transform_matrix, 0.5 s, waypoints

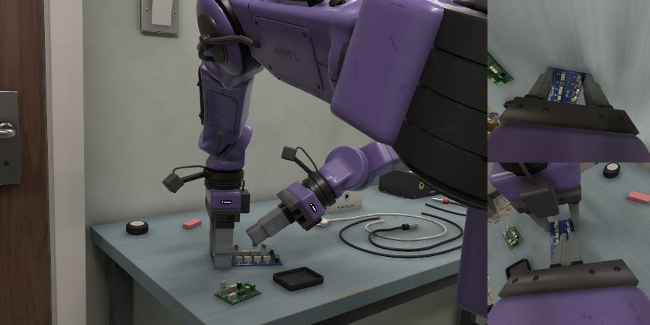R 597 -1 842, 34 74 -58, 90 -43 -1, 3. L 610 67 812, 0 0 -100, 90 -43 0, 59. Camera -65 513 1125, 80 -58 -18, -58 -81 5
right matrix: 0.255 0.904 0.344 0.597 0.525 -0.428 0.735 -0.001 0.812 -0.007 -0.584 0.842; gripper: 0.003
left matrix: 0.431 0.903 0.002 0.610 0.903 -0.431 0.004 0.067 0.004 0.000 -1.000 0.812; gripper: 0.059

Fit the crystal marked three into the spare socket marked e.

right matrix: 0.256 0.904 0.343 0.599 0.526 -0.428 0.735 -0.001 0.811 -0.008 -0.585 0.835; gripper: 0.000
left matrix: 0.430 0.903 0.005 0.610 0.903 -0.430 0.003 0.067 0.005 0.003 -1.000 0.807; gripper: 0.049
